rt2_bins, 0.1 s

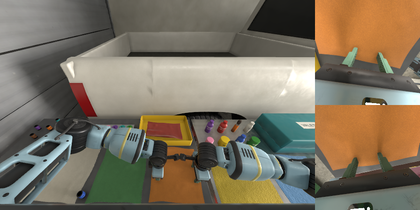R 311 -196 13, 0 0 -100, 100 -5 0, 58. L 322 -4 13, 0 1 -100, -100 7 0, 58. Base. Head 0 40. Camera 121 0 635, 77 0 -64, 0 -100 0

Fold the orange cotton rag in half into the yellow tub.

0 128 128 128 128 127 128 127 128 128 128 128 127 128 128 128 128 128 128 128
